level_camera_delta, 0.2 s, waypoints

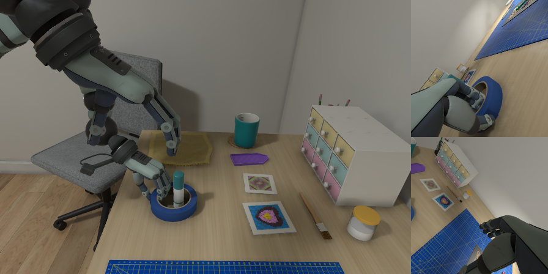R -84 174 303, 0 100 0, 100 0 3, 81, tips 13 -10 103, 18 89 104, 3 90 105, -11 90 102. L -98 447 507, 24 97 -8, -92 26 30, 14, tips 12 -22 105, 17 -50 106, 4 -48 106, -11 -51 102. Camera 1208, 2 48 88, 100 -5 0

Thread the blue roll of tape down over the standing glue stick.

R500500500500500500500 L500500500500501500501t500500500i500500500m500499500r500500500
